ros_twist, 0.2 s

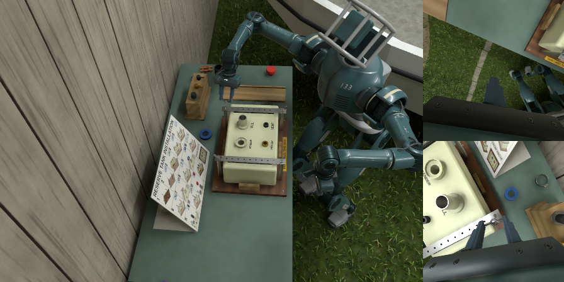R 454 -324 213, 26 17 -95, 56 -83 0, 39. L 491 331 291, 0 0 -100, -51 -86 0, 0. Base. Camera 1167 837 1593, -29 -56 -78, -84 54 -8

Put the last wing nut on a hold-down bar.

right_twist: {linear: {x: -0.002, y: 0.019, z: 0.000}, angular: {x: 0.00, y: 0.00, z: 0.06}}
right_gripper: {position: 0.029}
left_twist: {linear: {x: 0.000, y: 0.000, z: 0.000}, angular: {x: 0.00, y: 0.00, z: 0.00}}
left_gripper: {position: 0.000}
cmd_vel: {linear: {x: 0.000, y: 0.000}, angular: {z: 0.00}}
